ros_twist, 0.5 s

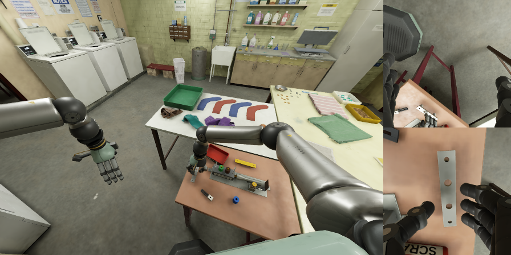R 527 -106 921, 3 6 -100, 45 89 6, 34, tips 0 -26 145, 23 26 147, 0 26 147, -23 26 147. L 497 285 1132, 1 -1 -100, 97 26 1, 126, tips 0 76 145, 23 -74 147, 0 -74 147, -23 -74 147. Base. Camera 139 -11 1656, 72 -12 -69, -16 -99 0

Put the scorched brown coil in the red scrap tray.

right_twist: {linear: {x: -0.025, y: -0.126, z: 0.155}, angular: {x: 0.01, y: 0.00, z: 1.01}}
right_gripper: {position: 0.041}
right_thumb: {thumb_x: 0.000, thumb_y: 0.000, thumb_z: 0.000}
right_index: {index_x: 0.000, index_y: 0.000, index_z: 0.000}
right_middle: {middle_x: 0.000, middle_y: 0.000, middle_z: 0.000}
right_ring: {ring_x: 0.000, ring_y: 0.000, ring_z: 0.000}
left_twist: {linear: {x: 0.000, y: -0.001, z: 0.000}, angular: {x: 0.00, y: 0.00, z: 0.00}}
left_gripper: {position: 0.126}
left_thumb: {thumb_x: 0.000, thumb_y: 0.000, thumb_z: 0.000}
left_index: {index_x: 0.000, index_y: 0.000, index_z: 0.000}
left_middle: {middle_x: 0.000, middle_y: 0.000, middle_z: 0.000}
left_ring: {ring_x: 0.000, ring_y: 0.000, ring_z: 0.000}
cmd_vel: {linear: {x: 0.000, y: 0.000}, angular: {z: 0.000}}
